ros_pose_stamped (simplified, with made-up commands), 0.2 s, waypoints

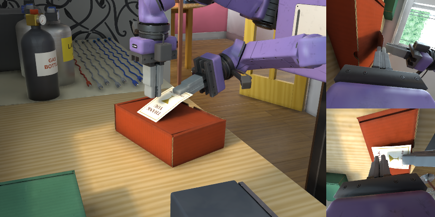R 632 -70 856, 2 -1 -100, -100 -6 -2, 7. L 559 -64 842, 96 6 -28, 28 2 96, 0. Base. Camera 1050 607 1119, -51 -78 -36, -84 55 0
right_pose: {position: {x: 0.6318, y: -0.0702, z: 0.8558}, orientation: {x: -0.728, y: 0.685, z: -0.009, w: 0.004}}
right_gripper: {position: 0.0065}
left_pose: {position: {x: 0.5587, y: -0.0641, z: 0.8423}, orientation: {x: 0.548, y: 0.583, z: 0.436, w: 0.411}}
left_gripper: {position: 0.0003}
base: {forward: 0.0000, left: 0.0000, turn_left: 0.000}

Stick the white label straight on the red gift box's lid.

right_pose: {position: {x: 0.6351, y: -0.0589, z: 0.8191}, orientation: {x: -0.729, y: 0.685, z: -0.011, w: 0.007}}
right_gripper: {position: 0.0083}
left_pose: {position: {x: 0.5522, y: -0.0643, z: 0.8194}, orientation: {x: 0.549, y: 0.583, z: 0.436, w: 0.411}}
left_gripper: {position: 0.0000}
